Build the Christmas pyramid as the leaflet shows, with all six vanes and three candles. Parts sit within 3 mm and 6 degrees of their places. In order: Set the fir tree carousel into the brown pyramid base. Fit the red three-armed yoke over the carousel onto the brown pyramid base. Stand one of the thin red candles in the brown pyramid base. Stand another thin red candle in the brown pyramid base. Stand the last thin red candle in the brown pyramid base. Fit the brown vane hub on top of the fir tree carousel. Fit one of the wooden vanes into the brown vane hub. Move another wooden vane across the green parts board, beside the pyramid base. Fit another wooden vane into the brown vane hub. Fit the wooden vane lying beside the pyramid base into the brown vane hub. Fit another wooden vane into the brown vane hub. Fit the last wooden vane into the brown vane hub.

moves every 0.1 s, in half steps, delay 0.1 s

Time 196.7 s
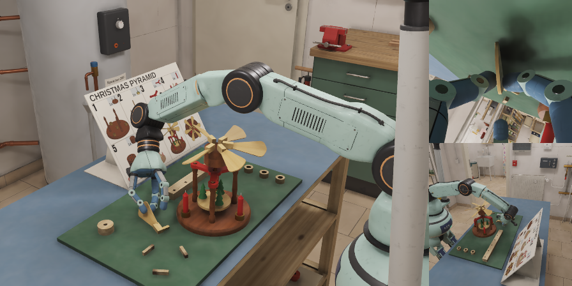C527 R459678504507573432598510520039t500488647i509506645m448530647e520593505

Rt500496499i504502500
Rt500494501i505503501
Rt500495501i506503502
Ri505503502
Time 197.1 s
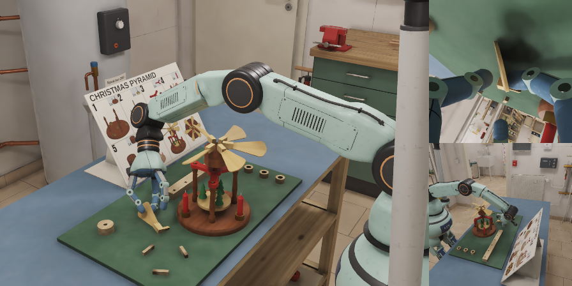C527 R459678504507573432598510520047t500482646i514508645m448530647e520593505

hold
hold
R498492508
R498482516
R498474524
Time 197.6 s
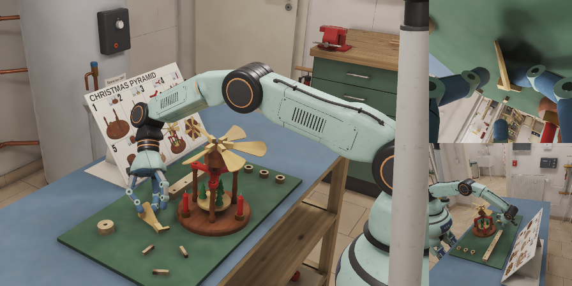C527 R459677505507573432598510520051t500479647i518510647m448530647e520593505

R499472527
R499482518
hold
hold
